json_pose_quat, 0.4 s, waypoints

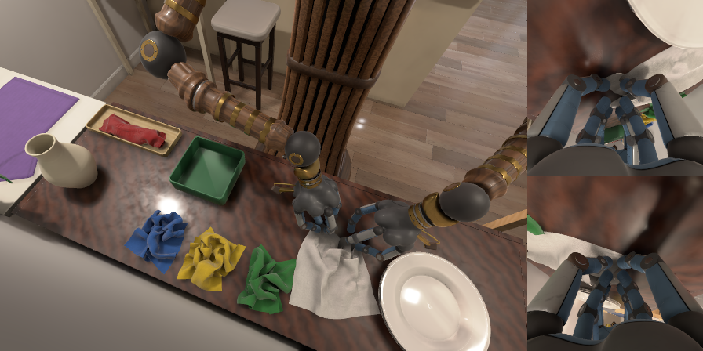R 548 141 25, 23 44 -87, -76 64 12, 19, tips 0 -20 179, 19 0 178, 0 19 179, -19 0 179. L 551 244 28, 22 -44 -87, 77 63 -12, 31, tips 0 25 179, 25 0 178, 0 -25 179, -25 0 179. Base. Camera 818 41 745, -44 -15 -88, -36 93 2
{"right": {"position": [0.548, 0.141, 0.025], "rotation": [0.199, -0.395, 0.883, 0.158], "gripper": 0.019, "thumb": [0.000, -0.020, 0.179], "index": [0.019, 0.000, 0.178], "middle": [0.000, 0.019, 0.179], "ring": [-0.019, 0.000, 0.179]}, "left": {"position": [0.551, 0.244, 0.028], "rotation": [0.200, 0.400, 0.880, -0.159], "gripper": 0.031, "thumb": [0.000, 0.025, 0.179], "index": [0.025, 0.000, 0.178], "middle": [0.000, -0.025, 0.179], "ring": [-0.025, 0.000, 0.179]}, "base": [0.000, 0.000, 0.000]}

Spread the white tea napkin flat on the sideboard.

{"right": {"position": [0.544, 0.140, 0.022], "rotation": [0.197, -0.395, 0.883, 0.159], "thumb": [0.000, -0.019, 0.178], "index": [0.032, 0.001, 0.184]}, "left": {"position": [0.548, 0.245, 0.025], "rotation": [0.198, 0.399, 0.881, -0.163], "index": [0.037, -0.001, 0.184]}, "base": [0.000, -0.001, 0.000]}
